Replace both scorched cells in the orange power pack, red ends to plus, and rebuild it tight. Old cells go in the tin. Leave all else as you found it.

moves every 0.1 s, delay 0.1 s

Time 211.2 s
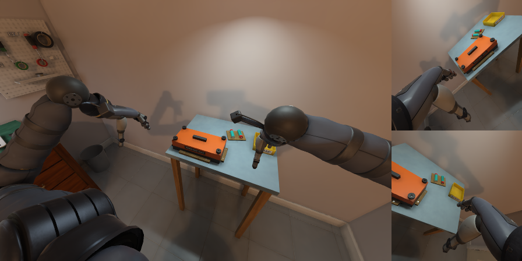C538 R556588327500600500554500584096t515488623i521606624m504606625r487607622l472604602e608552259 L444579344500600500446500416096t515512623i521394624m504394625r487393622l472396602e380583290 E532538

hold
B504500504
B514500516
B528501532
R500502504 B542502547
L500502504 B552503558
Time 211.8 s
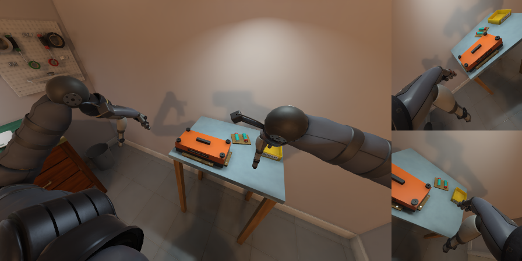C538 R556588328500600501554500584096t515488623i521606624m504606625r487607622l472604602e608552260 L444579345500600501446501416096t515512623i521394624m504394625r487393622l472396602e381583291 E532538

R500502504 B558503564
B561504567
B560504567
L499500500 B555503562
B547502551
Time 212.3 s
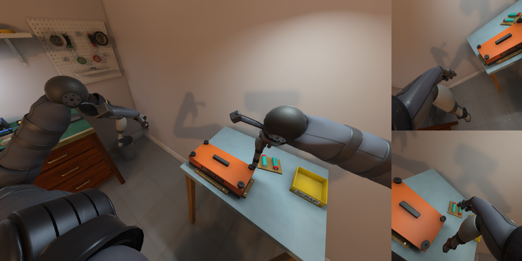C538 R556588327500600500554500584096t515488623i521606624m504606625r487607622l472604602e607552259 L444579344500600500446500416096t515512623i521394624m504394625r487393622l472396602e380583289 E532538

B537502540
B524501527
L500499497 B510501511
R500498496
R501498496
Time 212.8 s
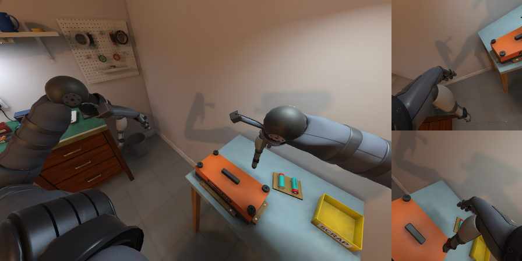C538 R556588327500600500554500584096t515488623i521606624m504606625r487607622l472604602e608552259 L444580344500600500446500416096t515512623i521394624m504394625r487393622l472396602e380583290 E532538

hold
hold
hold
hold
L500499499
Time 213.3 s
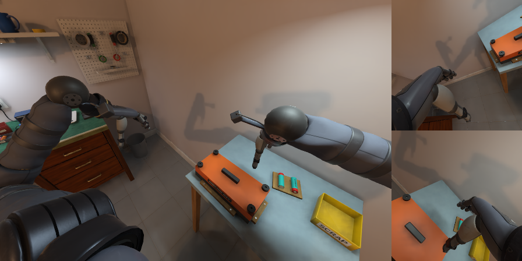C538 R556588327500600500554500584096t515488623i521606624m504606625r487607622l472604602e608552259 L444580344500600500446500416096t515512623i521394624m504394625r487393622l472396602e380583290 E532538

hold
hold
B500500500
R500495500e500495500 L500495500e500495500
R500486499e500487500 L500486499e500487500
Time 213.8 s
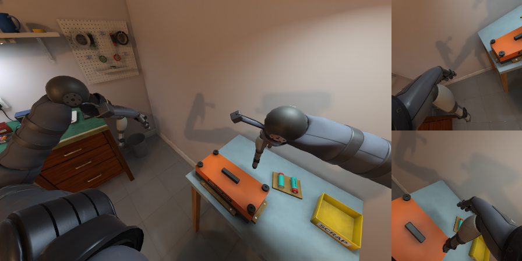C538 R556588327500600500554500584096t515488623i521606624m504606625r487607622l472604602e608552259 L444579344500600500446500416096t515512623i521394624m504394625r487393622l472396602e380583290 E532538

R500480499e500480500 L500480499e500481500
R500480499e500480500 L500480499e500480499
R500485500e500484500 L500485500e500484499
R500493500 L500493500e500492499
hold
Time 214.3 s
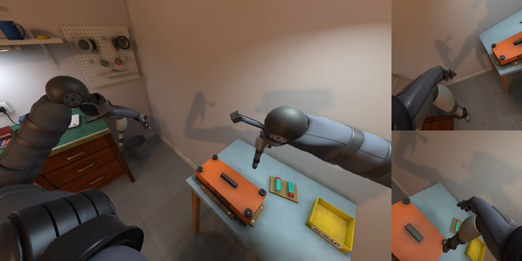C538 R556588327500600500554500584096t515488623i521606624m504606625r487607622l472604602e608552259 L444580344500600500446500416096t515512623i521394624m504394625r487393622l472396602e380583290 E532538

hold
hold
hold
E493502
E472511
E439523
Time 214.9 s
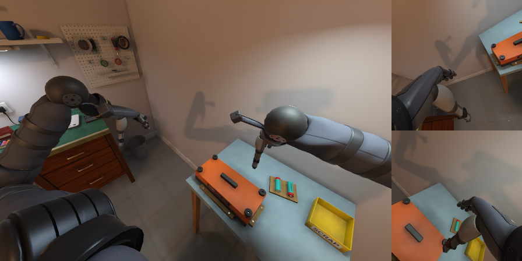C538 R555588328500600500553500585096t515488623i521606624m504606625r487607622l472604602e607552261 L442579343500600500447500415096t515512623i521394624m504394625r487393622l472396602e379583288 E531538

E406535
E382544
E374547
E384544
E410534
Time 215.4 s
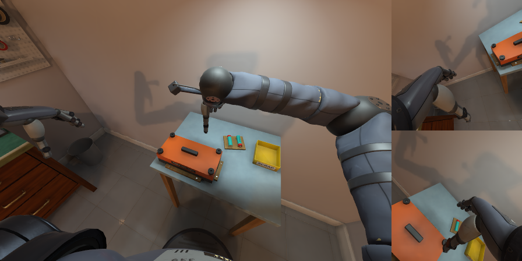C550 R496584345500600500503500600096t515488623i521606624m504606625r487607622l472604602e576547313 L392575301500600500497500400096t515512623i521394624m504394625r487393622l472396602e365578221 E500550

E446520
hold
hold
hold
hold
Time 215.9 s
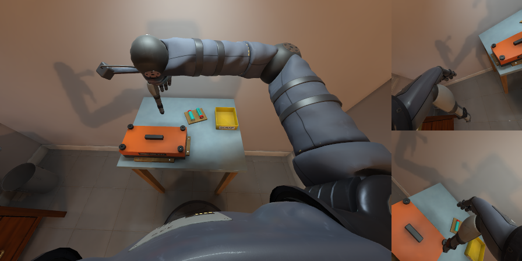C555 R468582342500600500478500598096t515488623i521606624m504606625r487607622l472604602e553546331 L377573273500600500522500402096t515512623i521394624m504394625r487393622l472396602e372577190 E486555

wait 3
Lr500502501
Li501500500m501500500r500525500l501510505
Li502500500m502500500r501555484l504540505
Li502500500r502558458l507562483
Lr502535448l506550456
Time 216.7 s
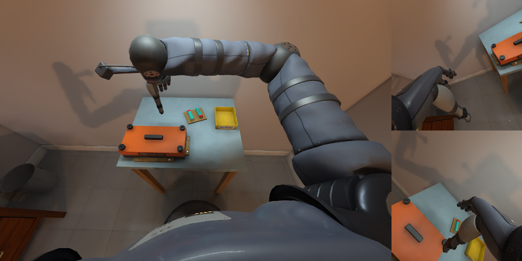C555 R468582342500600500478500598096t515488623i521606624m504606625r487607622l472604602e553546331 L377573273500600500522500402096t515512623i523395624m506394625r488449603l476440605e372577190 E486555

Lr501511464l503521457
Lr501501485l500501478
Ll500499495
Ll501500498
Rr500498500 Lr500500499l501500498
Ri501500500m501500500r500475500l501490505
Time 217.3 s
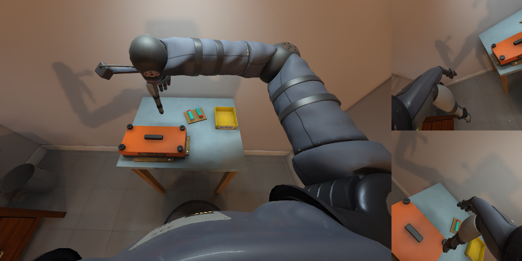C555 R468582342500600500478500598096t515488623i521606624m504606625r487607622l472604602e553546331 L377573273500600500522500402096t515512623i523394624m506394625r490460567l479461562e372577190 E486555

Ri502500500m502500500r501445484l504460505 Ll500500498
Ri502500500r502442458l507438483
Rr502465448l506450456
Rr501489468l503479457
Rl500499478
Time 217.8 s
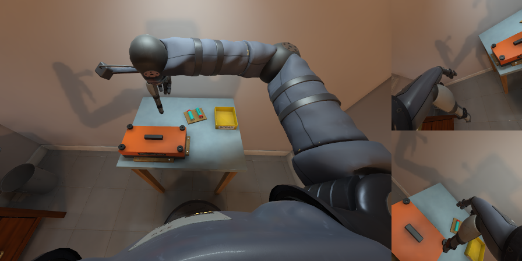C555 R468582342500600500478500598096t515488623i523606624m506606625r489540574l479537575e553546331 L377573273500600500522500402096t515512623i523394624m506394625r490460566l479461560e372577190 E486555

Rr501500498l500501494
Rr501500498
R499501500r500500498l501500498
R498502498498501502500r500500497l500500497
R496504495496501504500l500500498e501501500
R494507492494502505500e502498500
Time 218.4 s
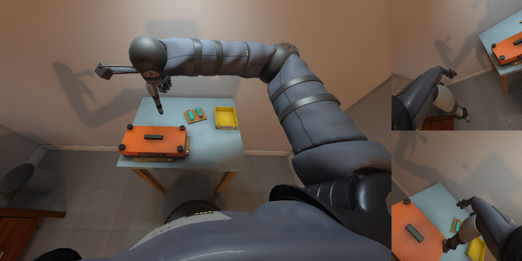C555 R467583341498600498479502598096t515488623i523606624m506606625r490540567l479539560e553546331 L377573273500600500522500402096t515512623i523394624m506394625r490460566l479461560e372577190 E486555

R492509489492503507500e502499500
R490510486489504509500e502501500
R488511483487505510500e502500500
R487512480484507511500e502500500
R486512477481509512500e502501500
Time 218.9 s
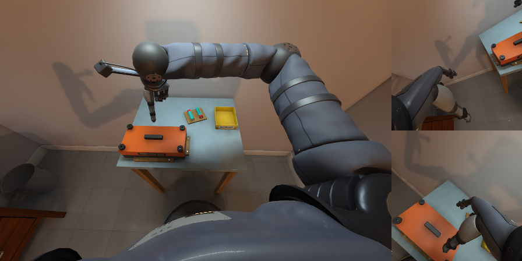C555 R461588333482596480484517597096t515488623i523606624m506606625r490540567l479539560e554546331 L377573273500600500522500402096t515512623i523394624m506394625r490460566l479461560e372577190 E486555

R485512475479511512500e502500500 L500500500
R485511473476514512500e503498500
R485508471473517513500e504501500
R485506471470519512500e503502500
R485504471466521511500e504501500
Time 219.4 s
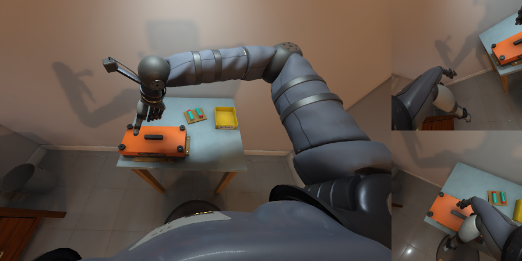C555 R451593317451572451500556583096t515488623i523606624m506606625r490540567l479539560e555546331 L377573273500600500522500402096t515512623i523394624m506394625r490460566l479461560e372577190 E486555

R484501473464525510500e504500500
R485498477461528508500e505500500
R485496481458530506500e504501500
R486494487456532505500e506500500
R487494494453535503500e506502500
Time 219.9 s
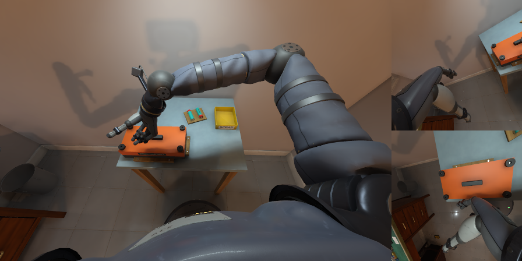C555 R441591305416523452514597521096t515488623i523606624m506606625r490540567l479539560e557546331 L377573273500600500522500402096t515512623i523394624m506394625r490460566l479461560e372577190 E486555

R488494502451537501500e506502500
R489495509449538499500e505502500
R490495516446539499500e505501500
R490493522444540500500e504501500
R490491529442541502500e503502500
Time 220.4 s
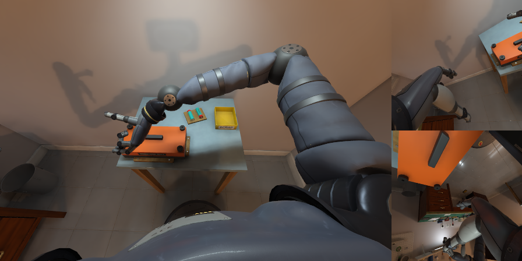C555 R434587311401502513492569428096t515488623i523606624m506606625r490540567l479539560e559547331 L377574273500600500522500402096t515512623i523394624m506394625r490460566l479461560e372577190 E486555

R491488534441542504500
R493488537441541505500
R497490537443540507500e498501500
R501496537446540508500e495500500
R506502535448540508500e494499500
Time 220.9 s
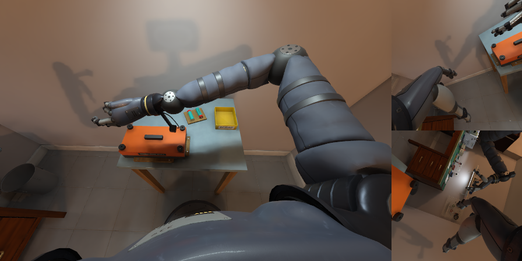C555 R432583333432540561428476435096t515488623i523606624m506606625r490540567l479539560e558546331 L377573273500600500522500402096t515512623i523394624m506394625r490460566l479461560e372577190 E486555

R512509533450540508500e495499500
R517514529453540508500e496500500
R522518525456540507500e496500500
R526521519460541506500e495499500
R529522513464541505500e495497500
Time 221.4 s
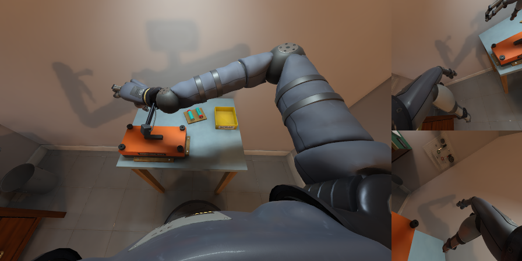C555 R442592348465583544424448538096t515488623i523606624m506606625r490540567l479539560e556546331 L377573273500600500522500402096t515512623i523394624m506394625r490460566l479461560e372577190 E486555

R530522508468540503500e494496500
R531519504472538502500e495496500
R532515500476537501500e496496500
R532512496479536500500e494493499
R531509493483533498500e494493499
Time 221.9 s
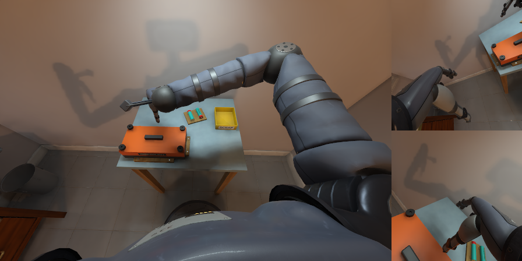C555 R460604349479597513479482596096t515488623i523606624m506606625r490540567l479539560e554544331 L377574273500600500522500402096t515512623i523394624m506394625r490460566l479461560e372577190 E486555

R530506491486530497500e494494499
R528503490488528496500e494493499
R526502489490525495500e494494499
R523500489493522495500e494495499
R520498490494519495500
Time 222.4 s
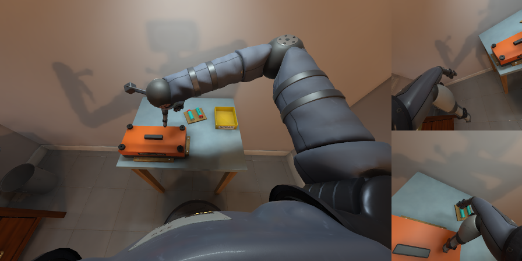C555 R476606343488599499532505595096t515488623i523606624m506606625r490540567l479539560e552541330 L377573273500600500522500402096t515512623i523394624m506394625r490460566l479461560e372576190 E486555

R517497491495515495500
R514497492497512496500
R511498493498510496500
R508498495498507497500
R505499497499504498500e499497500
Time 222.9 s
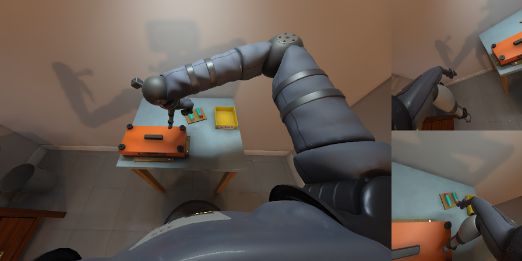C555 R484605339495600494555508583096t515488623i523606624m506606625r490540567l479539560e551541330 L377573273500600500522500402096t515512623i523394624m506394625r490460566l479461560e372576190 E486555

R503499499499502499500e500497500
Re500499500
R500500500500500500500
hold
Rt500501500i500498501m500499500 Lt500499500i500502500m500501500
R500509500t500509501i500488501m500491500e497496499 L505502507500510500500t500491501i500512501m500509500
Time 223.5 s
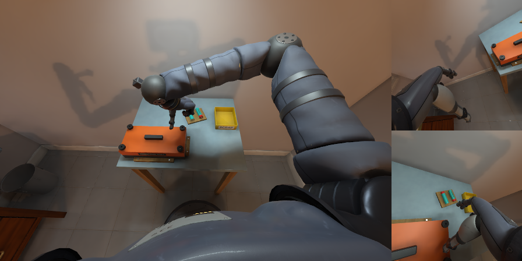C555 R485605338495600494558508581096t515488623i523606624m506606625r490540567l479539560e551541330 L377574273500600500522500402096t515512623i523395624m506394625r490460566l479461560e372577190 E486555

R501521500t500512501i500486501m500488500e495496499 L513505518499525500500t500488501i500515501m500512500
R501521500t500514501i501489500m500488500e497501500 L519508529499539500500t500486501i501513500m500512500
R500511500t500510500i501490499m500488500e497502500 L523511536499548500500t500489500i501512500m500512500
R500503500t500507500i500489500m500488500 L525512538499552500500t500490500i500512500m500512500
Rt500507500i500488500m500488500 L526512538500553500500t500488500i500512500m500512500
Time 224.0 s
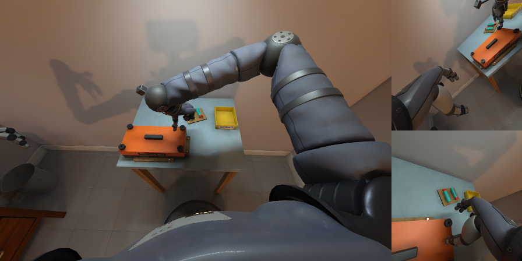C555 R485612338495600494557508582067t515505624i524586625m506589625r490540567l479539560e549540330 L386577286499600498461498408066t515494624i524416625m506412625r490460566l479461560e365564199 E486555

Rt500511500i500495500m500488500 L526511538500553500500t500488500i500505500m500512500
Rt500511500i500495500m500495500 L525512538500553501500t500491500i500504500m500505500
Rt500504500i500499500 L525512539500553501500t500497500m500504500e501438573
Rt501512498i499490499m500493498r500501498l500501498 L526512539500553501500t500501500i500501500m500501500e510455582
Rt500502500i500498500m501497500r500500499l500500499 L527512538500553500500t501490498i499506499m500507498r500500499l500499498e519469585
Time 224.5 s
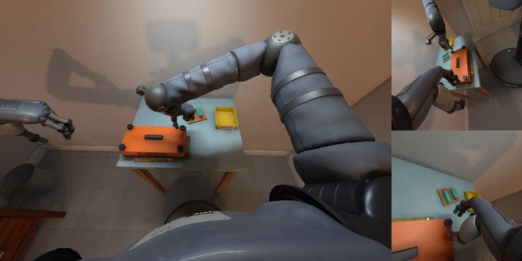C555 R485611338495600494557508581045t515517624i524576625m506577625r490540567l479539560e549540330 L400584306495600499402495483043t515482625i524425625m506424625r490460566l479461560e363532234 E486555

Rt501514498i499493499m500492499r500500499l500500499 L527512538501553500500t500499500i500501500m500501500r499500500l500500499e530473584
Rt499497501i500502501m500502501r500500501l500500501 L526512537502553501500t500490498i500505499m500505499r500500499l500500499
L526511537502553501500t499504501i500497501m500498501r500500501l500500501
L525511536501551501500
L517507523501534501500
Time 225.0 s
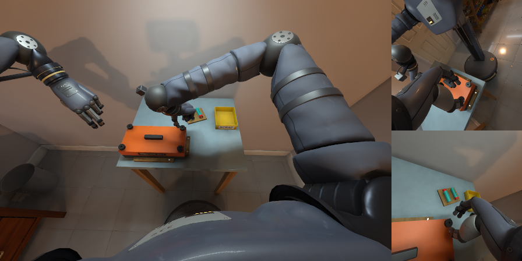C555 R485612338495600494557508581038t515521625i523573626m506574625r490540566l478539560e549540330 L414590327496600504431494572035t515477624i523427625m506428625r490460566l478461559e384526275 E486555

L507503508501514500500i500499500
hold
L498499498
hold
hold
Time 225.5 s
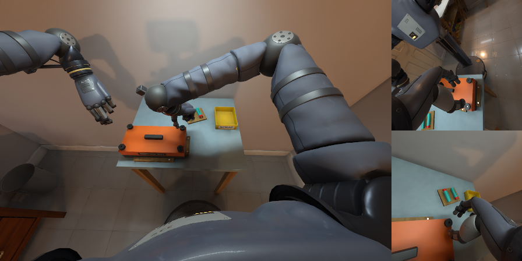C555 R485611338496600494557508581040t515519625i523574626m506574625r490540566l478539560e550540331 L417591331497600506448493585040t514481625i523426626m506426625r490460566l478461560e387526279 E486555

hold
hold
L498499499e501496499
L495498499501498501500
L492497499502496501500
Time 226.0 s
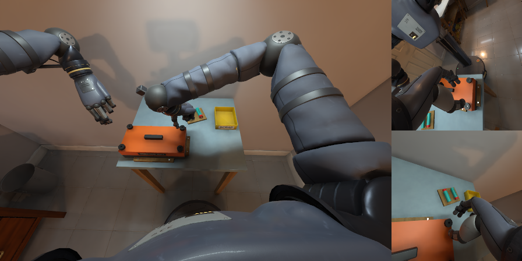C555 R485612338495600494557508581040t515519625i523574626m506574625r490540566l478539560e549540330 L417591331497600506448493585040t514481625i523425626m506426625r490460566l478461560e387525278 E486555

L488495498502495501500
L483493497503494502500
L479492495504492502500e491491484
L476491494505490502500e489489480
L473490492505489502500e487491476
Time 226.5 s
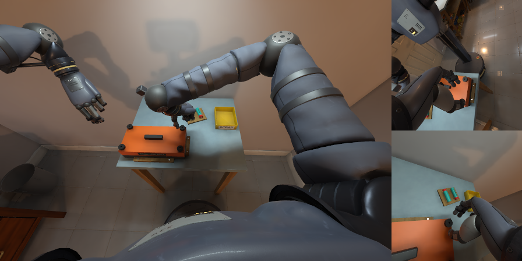C555 R485611338495600493557508581040t515519625i523574626m506574625r490540566l478539560e549540330 L408588329493599511438487578040t514481625i523425626m506426625r490460566l478461560e382522270 E486555

L470489491506488502500e485493473
L468489489506486502500e484495469
L467490486507485501500e484495466
L467491484507484500500e484497462
L468492482508482498500e484500459
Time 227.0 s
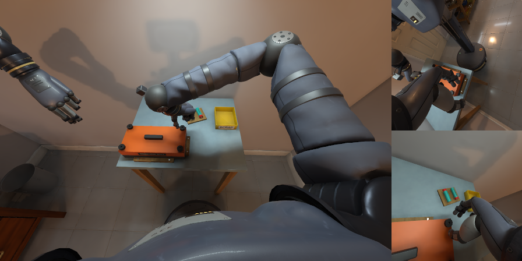C555 R485612338495600493557508581040t515519625i523574626m506574625r490540566l478539560e549540330 L391582324486597520421477557040t514481625i523425626m506426625r490460566l478461560e373519253 E486555

L470494480508482497500e485503456
L472497479509482496500e485510455
L475501480509481494500e486516455
L479505481509481492500e488520456
L485508483509482491500e489528458
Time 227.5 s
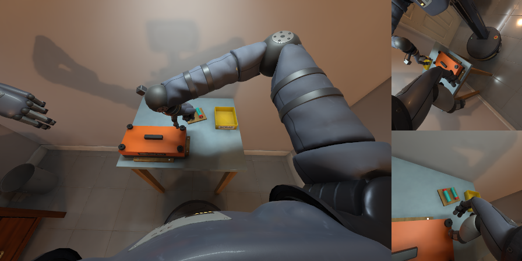C555 R485611338495600493557508581040t515519625i523574626m506574625r490540566l478539560e549540330 L375581314486594531405478523040t514481625i523425626m506426625r490460566l478461560e365525229 E486555

L492510486510483489500e491534459
L499513490510484486500e494538463
L505513494510486485500e496543471
L507513498509490487500e499543478
L505512499507496491500
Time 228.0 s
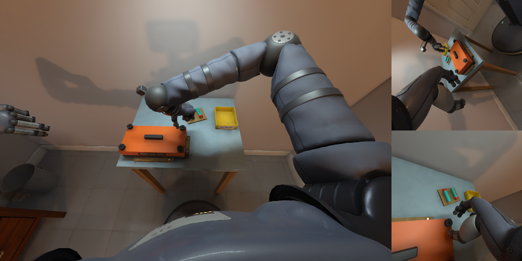C555 R485611338495600494557508581040t515519625i523574626m506574625r490540566l478539560e549540330 L374587309497589545400501492040t514481625i523425626m506426625r490460566l478461560e361547211 E486555

Re500500500 L503511499505501495500e501531495
L502510499504504497500e501527499
L503509501503506498500e501525504
L506510504503508499500e501523508
L510509508504509500500e501522513
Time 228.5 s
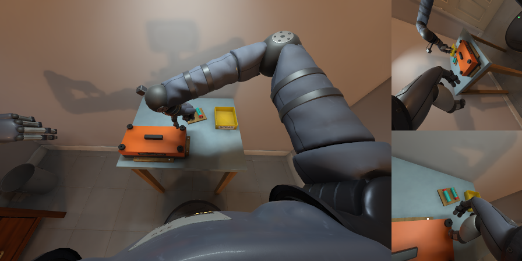C555 R485612338495600494557508581040t515519625i523574626m506574625r490540566l478539560e549540330 L376593310507585552401510497040t514481625i523425626m506426625r490460566l478461560e362562212 E486555

L514508511504510500500e501521517
L517506513503511501500e501519521
L519504516503512502500e501516525
L521502518504513502500e502514527
L524502519504515502500e503512530
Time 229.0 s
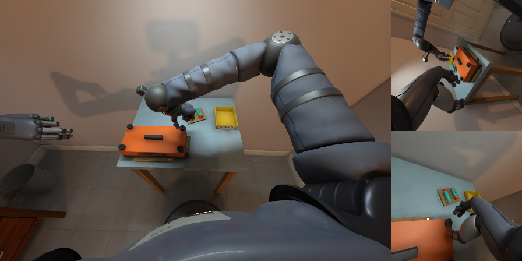C555 R485611338495600494557508581040t515519625i523574626m506574625r490540566l478539560e549540330 L385596317517582555402508518040t514481625i523425626m506426625r490460566l478461560e363571224 E486555

L528506519502517502500e504509535
L533512520500519502500e506508541
L537516520499521502500e509507545
L538517519498522503500e511503547
L537516517497523504500e513499547
